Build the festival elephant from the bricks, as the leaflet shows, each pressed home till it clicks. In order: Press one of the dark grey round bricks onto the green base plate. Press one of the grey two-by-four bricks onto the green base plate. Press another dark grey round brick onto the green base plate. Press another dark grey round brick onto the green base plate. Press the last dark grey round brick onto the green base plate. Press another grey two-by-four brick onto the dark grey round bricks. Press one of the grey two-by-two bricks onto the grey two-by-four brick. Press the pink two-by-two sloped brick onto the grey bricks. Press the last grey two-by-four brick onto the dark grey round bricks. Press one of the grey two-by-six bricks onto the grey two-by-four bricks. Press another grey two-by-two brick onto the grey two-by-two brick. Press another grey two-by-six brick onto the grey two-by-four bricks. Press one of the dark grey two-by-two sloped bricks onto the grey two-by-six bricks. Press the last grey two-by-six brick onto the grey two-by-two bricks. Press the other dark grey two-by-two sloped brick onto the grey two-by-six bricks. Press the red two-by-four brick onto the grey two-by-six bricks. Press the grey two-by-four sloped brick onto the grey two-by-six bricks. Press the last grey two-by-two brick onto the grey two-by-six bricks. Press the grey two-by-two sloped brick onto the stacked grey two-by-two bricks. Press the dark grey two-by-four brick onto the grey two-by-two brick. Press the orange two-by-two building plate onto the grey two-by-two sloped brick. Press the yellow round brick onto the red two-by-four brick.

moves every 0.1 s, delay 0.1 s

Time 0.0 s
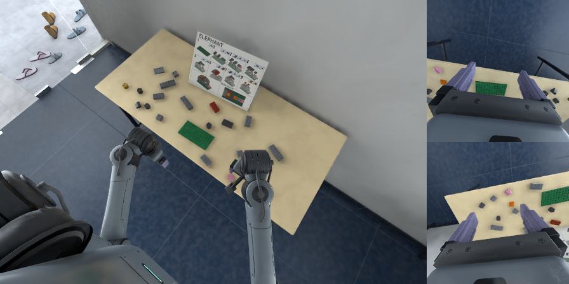C569 R529688287500600500420500560094e531649198 L439713314500600500420500560094e433648227

hold
R506500494500503500500
R515499484500507500500
R526499472500511500500
R535498463500516500500
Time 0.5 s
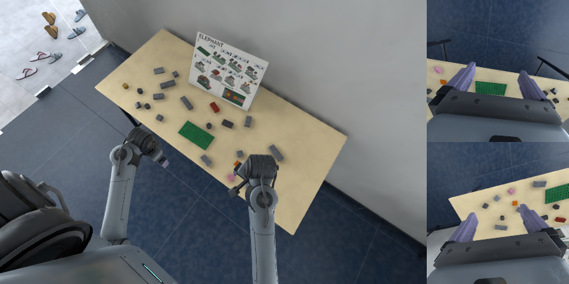C569 R538688278500600500429500570094e533650191 L439713314500600500420500560094e433648227

R539498458500518500500
R540498457500518500500
R541498457499519500500
R541497457499519500500
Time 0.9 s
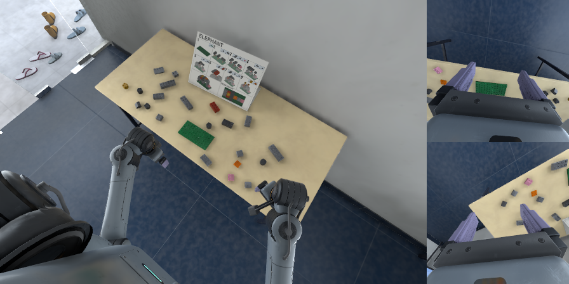C569 R556687259499600500452499588094e534651175 L439713314500600500420500560094e433648227

R540497458500519500500
R540498457500518499500
R541498457499518499500
R541498457499519500500
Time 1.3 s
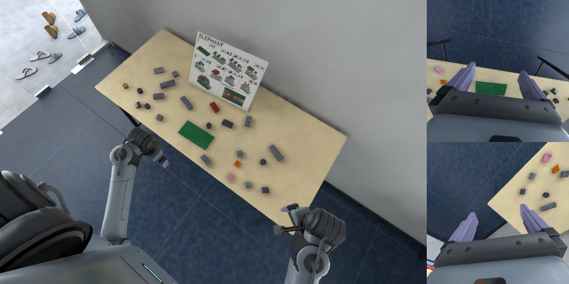C569 R574686240500600500479500598094e532651163 L439713314500600500420500560094e433648227

R539498459500518500500
R537498461500517500500
R531498468499514500500
R522499478499510499500
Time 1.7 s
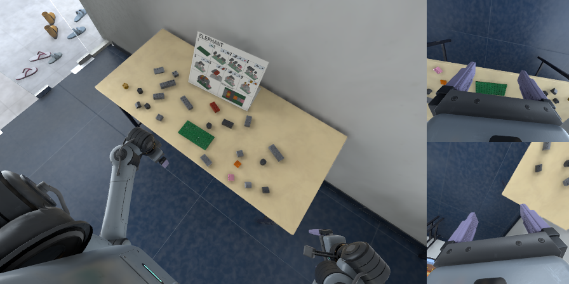C569 R587685225499600501501499600094e529650160 L439713314500600500420500560094e433648227

R514500486499506499500
R508500492500504500500
R504500497
R501500499
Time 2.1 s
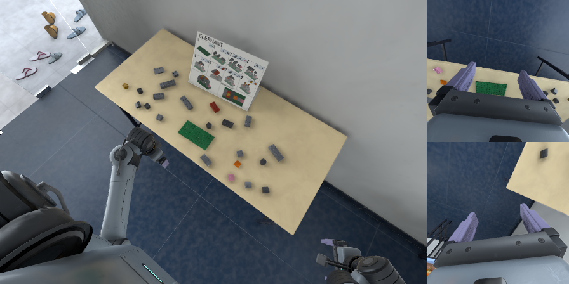C569 R592685221500600501508499600094e529650160 L439713314500600500420500560094e433648227

hold
hold
hold
B502503496
B506511484
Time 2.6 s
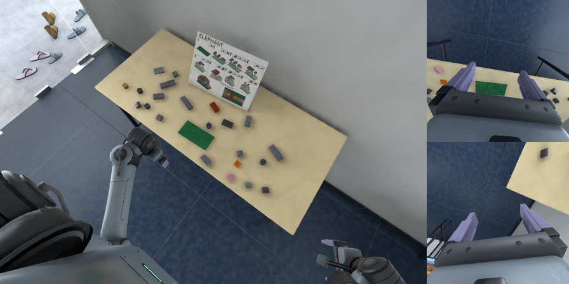C569 R592684220500600500508500600094e529650160 L439713314500600500420500561094e433648227

B511521469
B517531455
B522539444
B525544436
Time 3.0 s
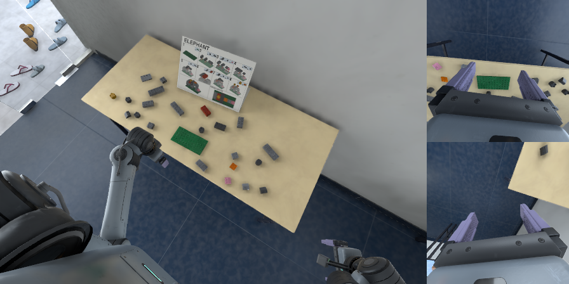C569 R592684221500600500511500599094e527649162 L442712320500600500422500563094e434647233

B527546431
B528547430
B527545433
B524540440
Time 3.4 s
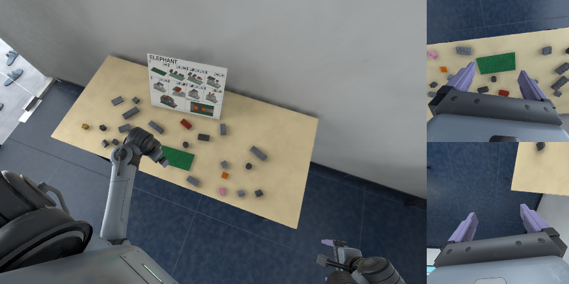C569 R589686218500600501514499599094e525651161 L444714323500600500425500566094e432650232

B519534449
B515524461
B511511475
B506502490
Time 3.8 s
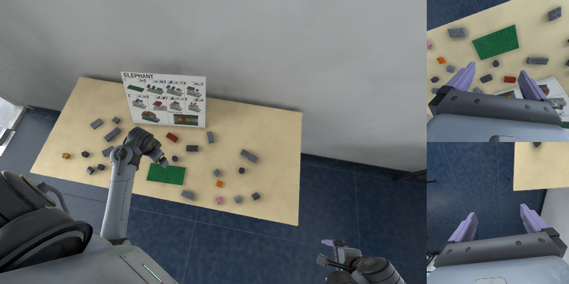C569 R592684219500600501509499600094e528650158 L441713315500600500421500562094e434648227

hold
hold
hold
hold
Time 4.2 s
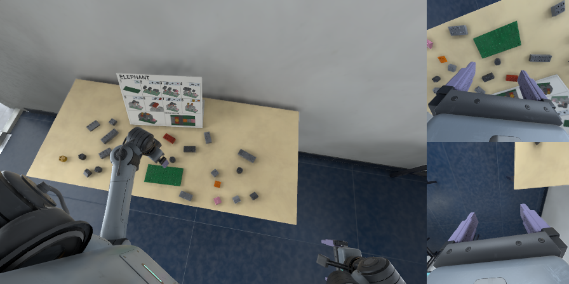C569 R589683218500600500508500600094e526649157 L436712311500600500420500560094e430647224

hold
hold
hold
L502499502500501500500
L506498507502503500500
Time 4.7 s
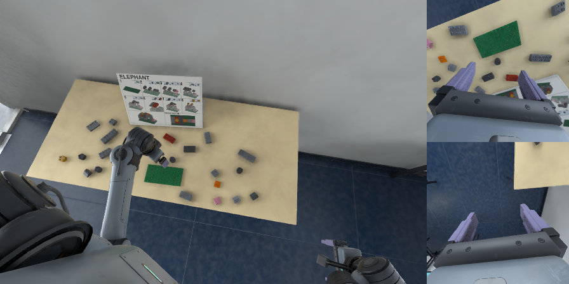C569 R589683218500600500508500600094e526649157 L436712311500600500420500560094e430647224

L512497515504506499500
L519495522505509499500
L526491529506511499500
L531489533508514498500
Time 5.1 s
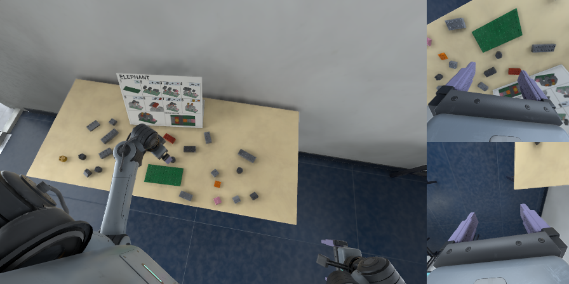C569 R589683218500600500508500600094e526649157 L443710319501600506427497569094e427649230

L537487535510518498500
L541485535510520499500
L544483536511522500500
L546483534512524501500
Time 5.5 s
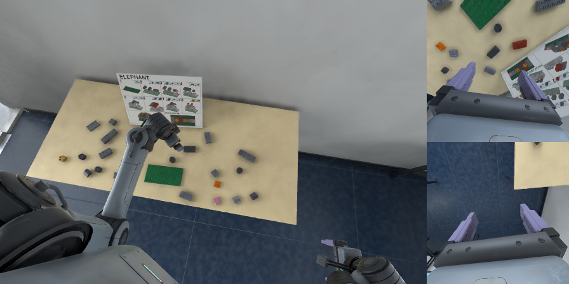C569 R589683218500600500508500600094e526649157 L460704334507598519449487585094e423650245

L545485529512526503500
L543488525511528505500
L537491521510528506500
L530495517510528508500e482486546
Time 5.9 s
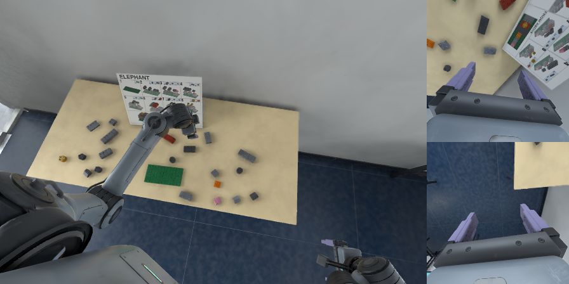C569 R589683218500600500508500600094e526649157 L481697348512593534493467594094e416647264

L520502513510528510500e478481548
L508507513508527512500e478478545
L501508510507526512500e480475543
L501504506506524508500e480472541
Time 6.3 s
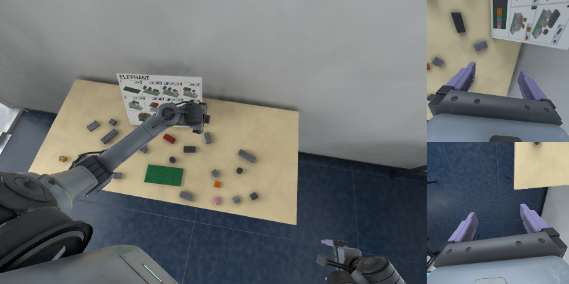C569 R589683218500600500508500600094e526649157 L486699353511591541533458585094e407637285

L504499499504521504500e482470537
L506497490500519501500e485469534
L502499482497517500500e485468531
L490503478494514501500e484467527
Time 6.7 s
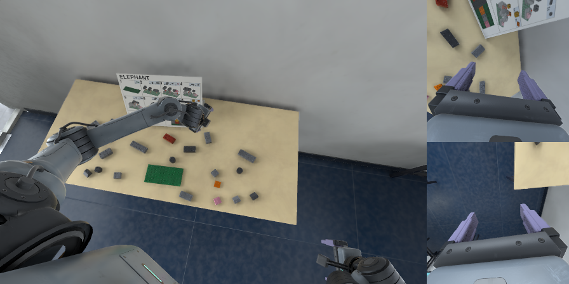C569 R589683218500600500508500600094e526649157 L488699351519590540560457568094e399624300

L478506476491511503500e484467522
L468508475490509505500e484467518
L461509476489506506500e484469515
L456508477489503507500e485471511
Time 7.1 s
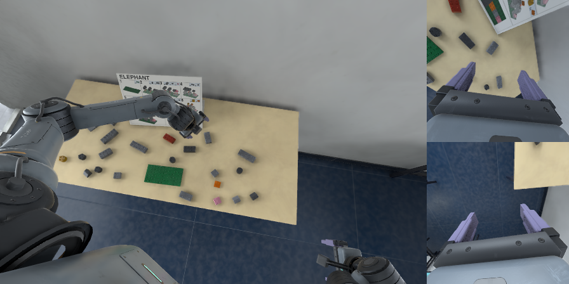C569 R589683218500600500508500600094e526649157 L474702339518596523573472562094e392609309

L455506478489501508500e486474508
L456504480490500507500e487477505
L459503482491499507500e488480504
L463501484492498506500e492483503
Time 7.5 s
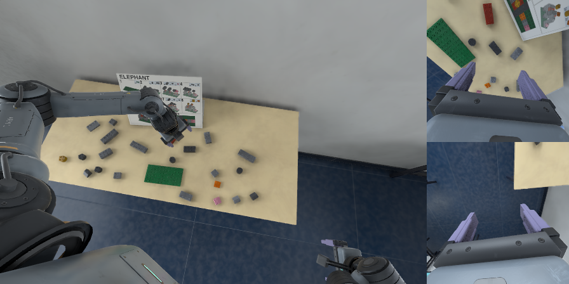C569 R589683218500600500508500600094e526649157 L456704331508599510576487564094e386599311

L470500487493498505500e492487501
L478500490495498504500e495491500
L486500493497498503500e496494500
L494499497
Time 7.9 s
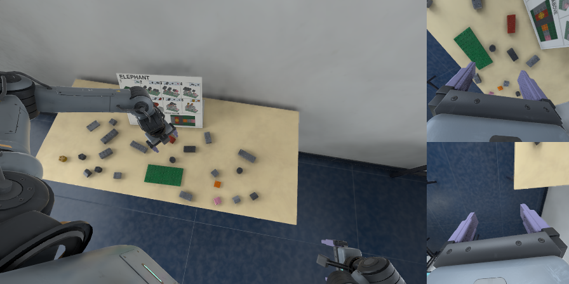C569 R589683218500600500508500600094e526648157 L444704326501600501574499567094e383594311

L498500499
hold
hold
hold
R500501500 L500501501
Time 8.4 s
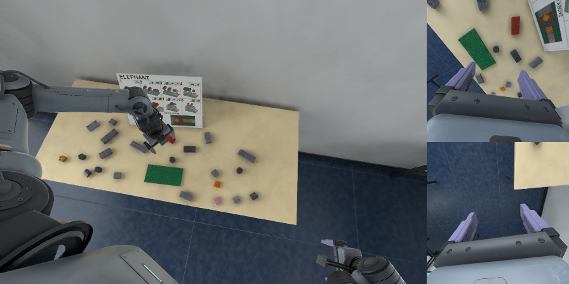C569 R589683218500600500508500600094e526649157 L443704325500600500574500568094e383594311

R500505500e500504500 L500504500e501504500
R500510500e500511500 L500510500e500510500
R500515500e500517500 L500515500e500516500
R500519500e500520500 L500519500e500520500
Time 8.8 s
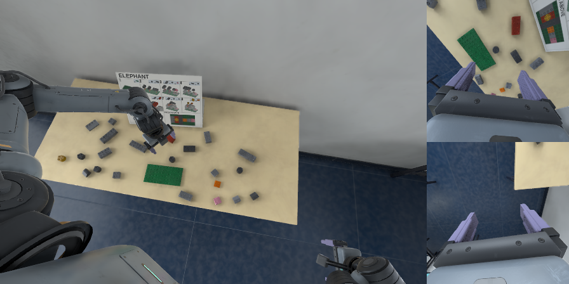C568 R591686222500600500506500600094e529652160 L444707327500600500572500569094e383597312

R500524500e499521500 L500524500e501522500
R500527500e498521500 L500527500e502524500
R500523500e499520500 L500523500e501522500
R500520500e500520500 L500520500e500520500
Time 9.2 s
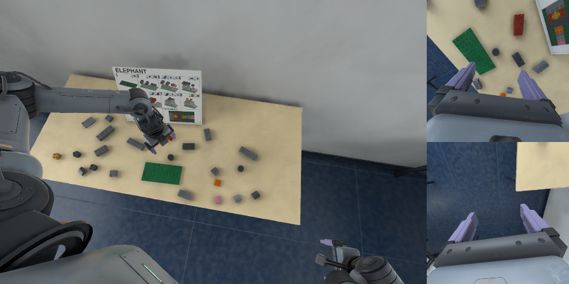C568 R591693219500600500509500600094e527655159 L447714329500600500574500567094e387601315

R500519500e500520500 L500519500e500520500
R500520500e500520500 L500520500e500521500
R500519500e500520500 L500519500e500520500
R500519500e500520500 L500520500e500520500
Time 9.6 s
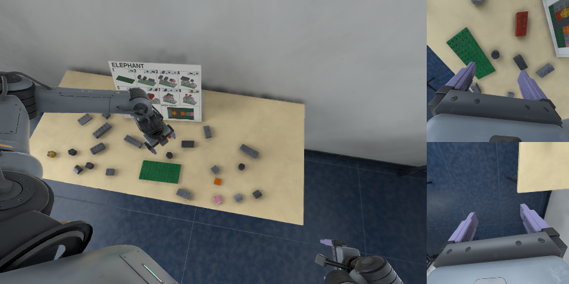C569 R588692216500600500507500600094e524656155 L442713324500600501574500568094e382602310

R500520500e500520500 L500520500e501520500
R500520500e500520500 L500519499e500520500
R500519500e500520500 L500519500e500520500
R500520500e500520500 L499521500e501520500
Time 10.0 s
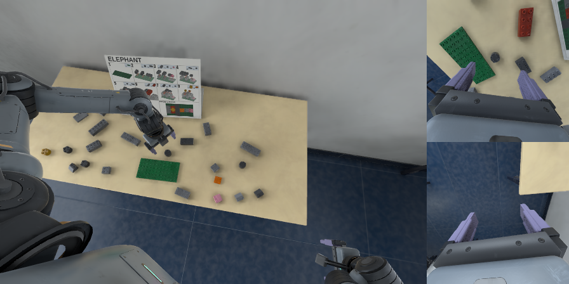C569 R590689223500600500507500600094e527652162 L444710331500600501573500568094e384598316

R500520500e500520500 L500520500e501520500
R500520500e500520500 L500519500e500520500
R500520500e500520500 L500520500e500520500
R500520500e500520500 L500520500e501520500
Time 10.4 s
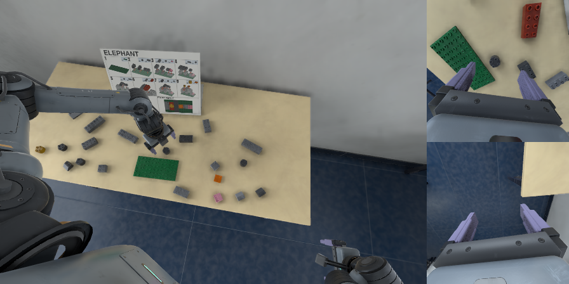C569 R593689218500600500507500600094e530653157 L447710325500600500573500568094e387598311

R500518500e501520500 L500518500e500520500
R500515500e502520500 L500515500e499518500
R500510500e503517499 L500510500e499513501
L500505500e500506501
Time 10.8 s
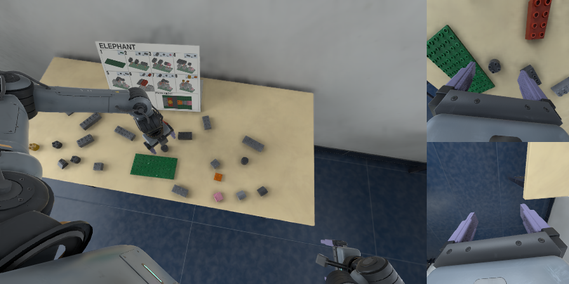C569 R591685222500600500507500600094e529650160 L444706328500600500573500568094e384595314

Le500501500
hold
hold
hold
R500501500 L500500500499500500460
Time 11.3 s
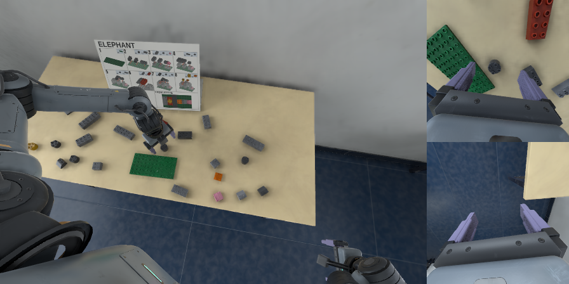C568 R589684224500600500507500600094e527649162 L442705330500600500573500568094e382594316

L500500500499500500460
L500500501500500500460
hold
L500500500500500500460
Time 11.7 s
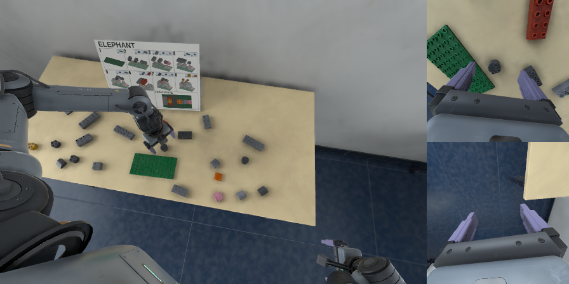C568 R589684224500600500507500600094e527649162 L442705331500600500573500568075e382594316

L500500500500500500467
hold
hold
L500501500500499500500
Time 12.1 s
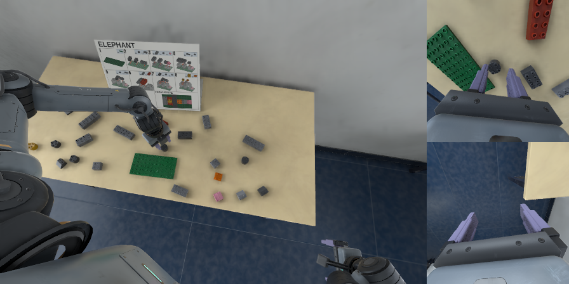C568 R589684224500600500507500600094e527649162 L442705331500600500573500568042e382594316

L500501500500483500500
L500500499500464500500
L499501498500464500500
L498503496500474500500
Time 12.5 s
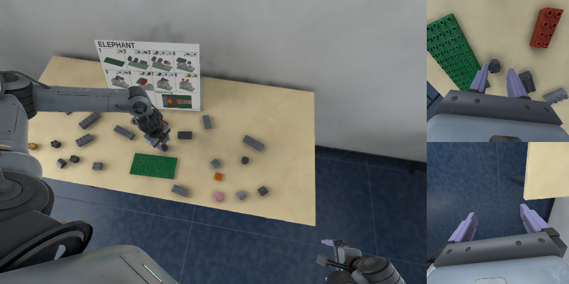C568 R589684224500600500507500600094e527649162 L442705330500600500541500591042e382595315

L497507495500480500500
L497511496500482500500
L499513498500488500500
L500512499
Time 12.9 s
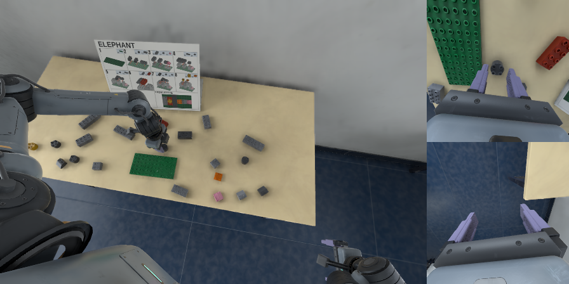C568 R589684224500600500507500600094e527649162 L441709329500600500516500599042e382597314

L500510499
L500507500500500500460
L500503500500500500460
L500501500500500500460
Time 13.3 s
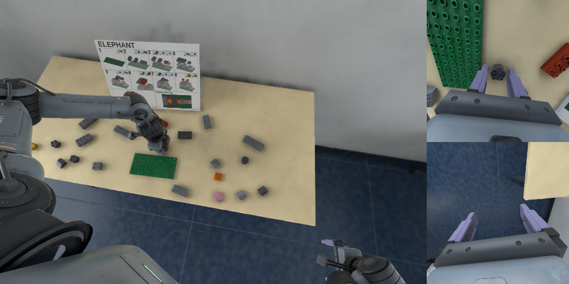C568 R589684224500600500507500600094e527649162 L441712329500600500516500599042e383599314

L500501500500500500463
hold
hold
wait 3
L500494500500507500500
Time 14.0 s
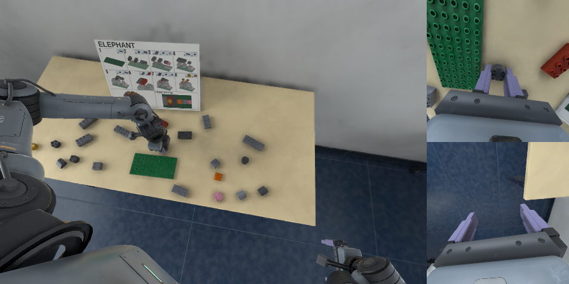C568 R589684224500600500507500600094e527649162 L441712328500600500517500599030e383599314

L501487499500515500500
L503486495500521500500
L505490491500526500500
L507494487500528500500
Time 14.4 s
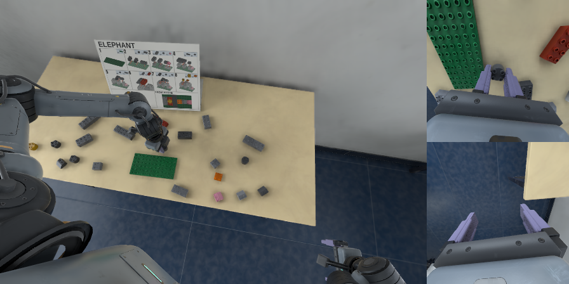C568 R589684224500600500507500600094e527649162 L443707326500600500550500587030e382596315

L507495487500528501500
L508496487500528500500
L508497487499528500500
L508498486499528500500
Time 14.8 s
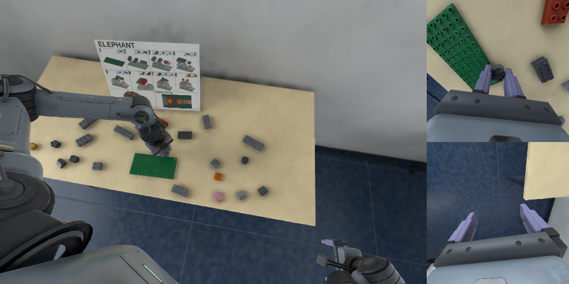C568 R589684224500600500507500600094e527649162 L446705320500600499582501558030e383597315

L508498485500528500500
L507498486500528500500
L507499487500528500500
L508500487500528500500e506502504
